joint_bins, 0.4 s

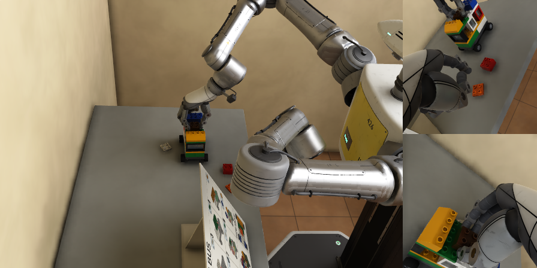R joints 98 75 -104 119 -121 51 -101, 567 -244 122, 0 2 -100, 100 2 0, 25, tips 15 28 134, 26 69 135, 7 70 135, -11 46 60. L joints 98 33 -88 138 -130 76 -80, 364 -30 106, 0 0 -100, -82 57 0, 0, tips 27 -85 102, 31 -119 131, 5 -44 70, -11 -41 63. Torso joints 615. Base. Camera 642 878 1076, -7 -75 -66, -100 4 6

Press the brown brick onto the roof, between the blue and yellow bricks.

132 129 126 129 131 128 127 25 128 128 128 128 128 128 128 128 128 128 128 128 128 128 128 129 128 129 129 0 128 128 128 128 128 128 128 128 128 128 128 128 128 128 128 128
